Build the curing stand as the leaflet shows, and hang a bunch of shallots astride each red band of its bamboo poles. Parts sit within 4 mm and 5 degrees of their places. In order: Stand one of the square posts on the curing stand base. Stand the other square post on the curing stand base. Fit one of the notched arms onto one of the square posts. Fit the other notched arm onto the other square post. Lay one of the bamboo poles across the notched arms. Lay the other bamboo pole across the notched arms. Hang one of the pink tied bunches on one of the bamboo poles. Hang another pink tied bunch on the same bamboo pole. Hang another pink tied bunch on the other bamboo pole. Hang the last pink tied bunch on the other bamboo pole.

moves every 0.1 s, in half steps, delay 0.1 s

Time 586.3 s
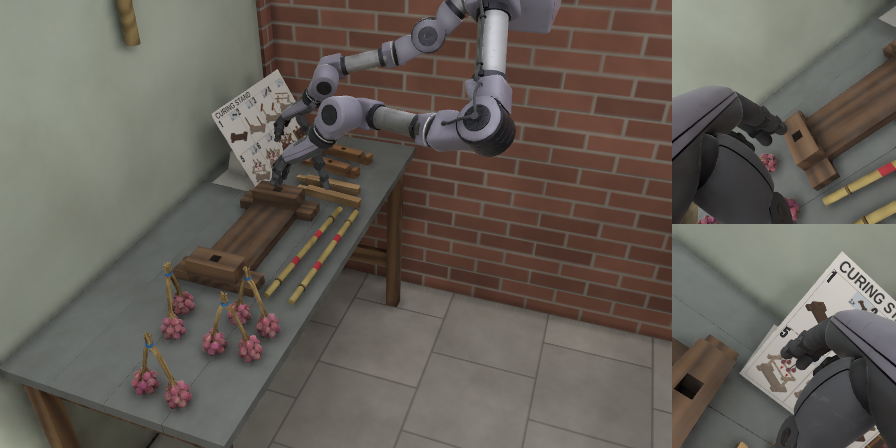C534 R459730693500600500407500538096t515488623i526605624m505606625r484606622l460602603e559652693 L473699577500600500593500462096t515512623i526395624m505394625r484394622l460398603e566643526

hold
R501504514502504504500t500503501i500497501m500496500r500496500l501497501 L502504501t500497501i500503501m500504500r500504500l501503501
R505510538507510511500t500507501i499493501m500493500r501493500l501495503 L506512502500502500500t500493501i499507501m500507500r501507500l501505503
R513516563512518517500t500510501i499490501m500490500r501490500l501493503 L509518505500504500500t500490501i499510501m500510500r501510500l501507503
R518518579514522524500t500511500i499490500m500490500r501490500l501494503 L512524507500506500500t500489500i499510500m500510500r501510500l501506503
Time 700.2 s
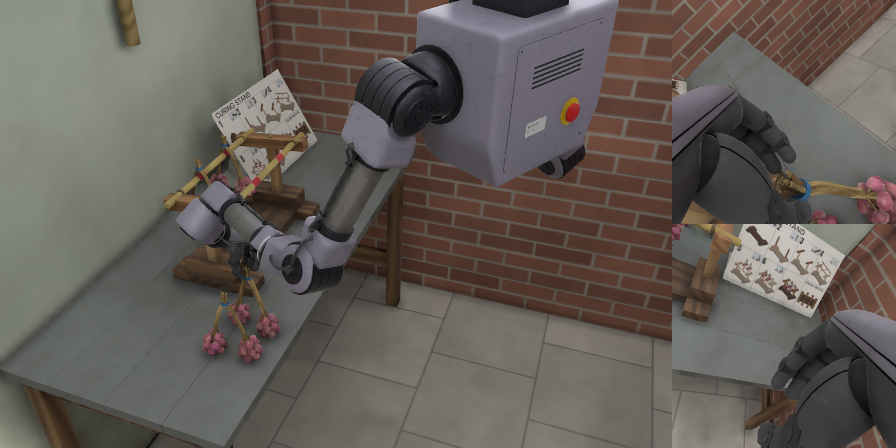C534 R560695648499600498432501573030t515524624i522569625m505569625r487570622l467570610e621685575 L437742545500600500445500416034t515478625i523429625m505429625r487428622l467428610e481683474

L500500500
hold
Lt500497499i500501500m500501500r500502500l500501500
Lt500493499i500504500m500505500r500505500l501505500
Lt500494500
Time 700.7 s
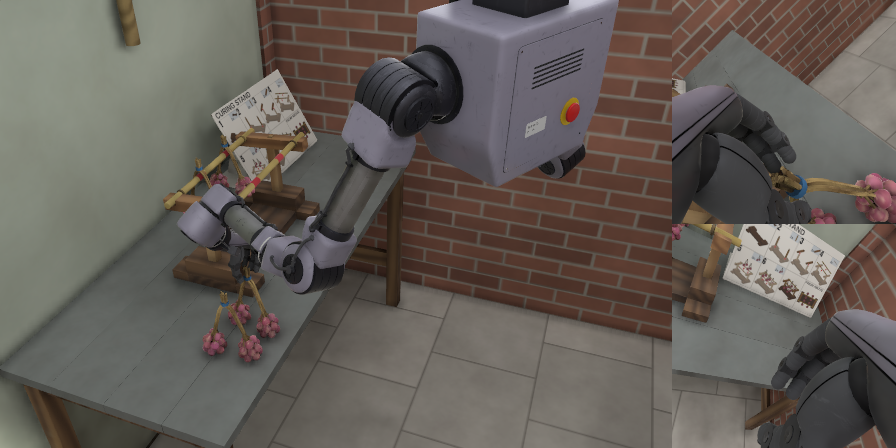C534 R560695648499600498432501573030t515524624i522569625m505569625r487570622l467570610e621685575 L437742545500600500445500416032t515476624i523429625m505429625r487430622l467429610e481684474

Li500504500m500505500r500505500l501505500
Lt500497500i500504500m500505500r500505500l501506500
Lt500496500i500504500m500505500r500505500l501506500
Lt500496500i500504500m500505500r500505500l501506500
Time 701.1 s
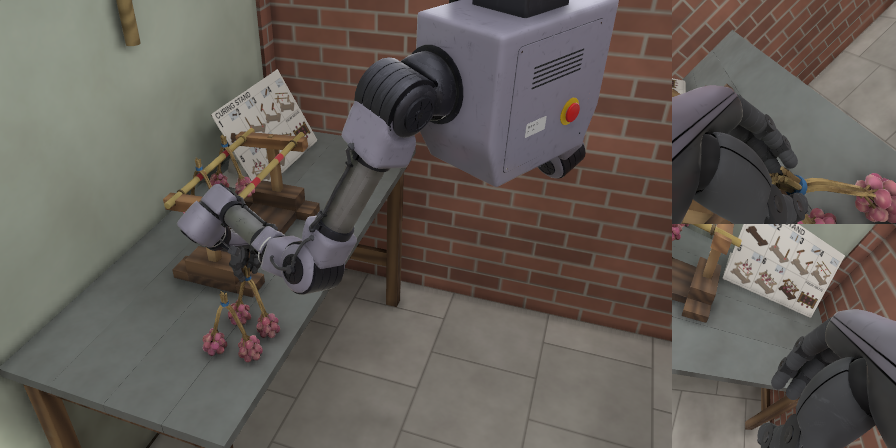C534 R560695648499600498432501573030t515524624i522569625m505569625r487570622l467570610e621685575 L437742545500600500445500416020t515471624i522435625m505436625r488436622l468436610e481684474

Lt500496500i500504500m500505500r500505500l501505500
Lt500496500i500504500m500505500r500505500
Lt499500500i500505500m500504500
Li500505500m500500499
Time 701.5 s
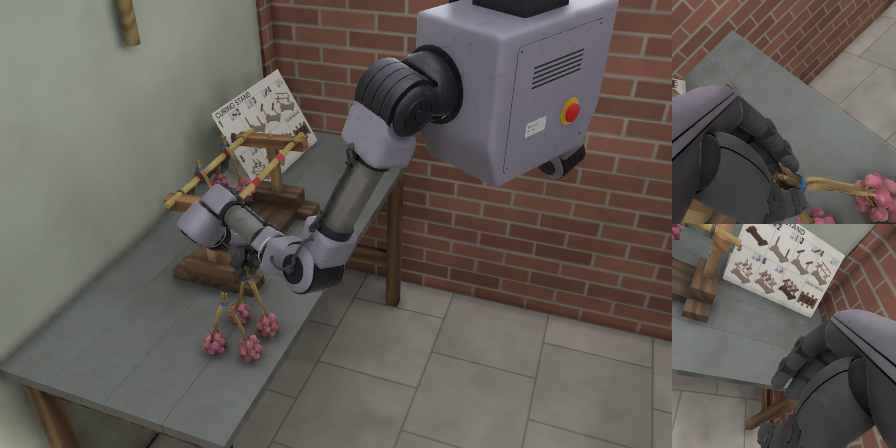C534 R560695648499600498432501573030t515524624i522569625m505569625r487570622l467570610e621685575 L437742545500600500445500416013t515468625i522439625m505441626r488442622l470442610e481684474

Lt500495498i500501499m500501499r500503500l501502500
Lt501488497i500502499m500502499r500503500l501503500
Lt501486496i500503498m500503499
L500496500t501489497m500504499
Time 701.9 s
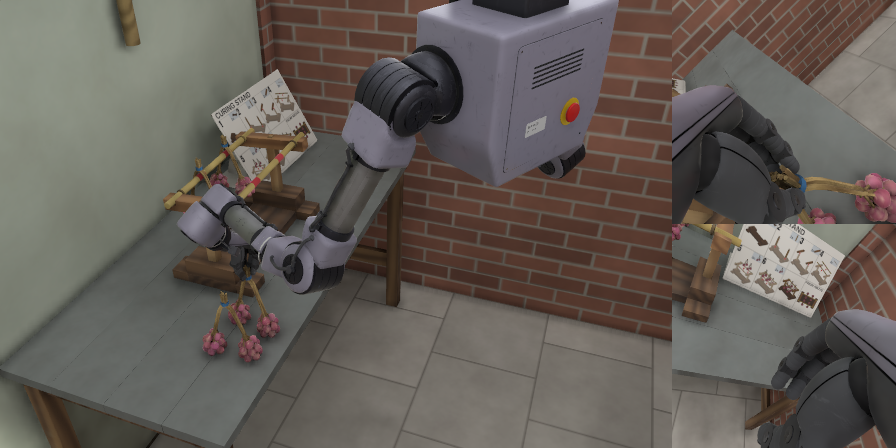C534 R560695648499600498432501573030t515524624i522569625m505569625r487570622l467570610e621685575 L437742545500600500445500416011t515466624i522440625m505441625r489446622l470444610e481684474

L500470500i500505498m500505498
L497440500i500506498
L488412505500498500500
L481396510500496500500t502489497
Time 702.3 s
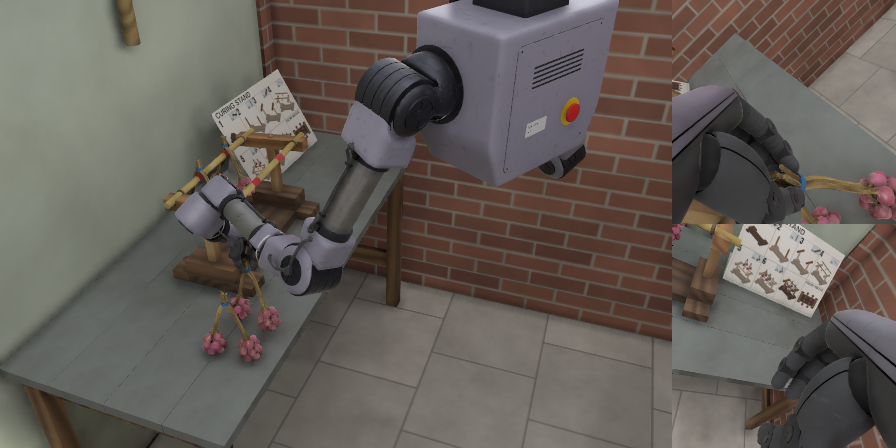C534 R560695648499600498432501573030t515524624i522569625m505569625r487570622l467570610e621685575 L437734545500600500446500416010t515466624i522440625m505442625r489446622l470445610e481683472

L474388515500494500500t502487496i499507498m500505498
L473392517501494498500m500506498
L469392519501494498500i499508498
L468390517501494498500
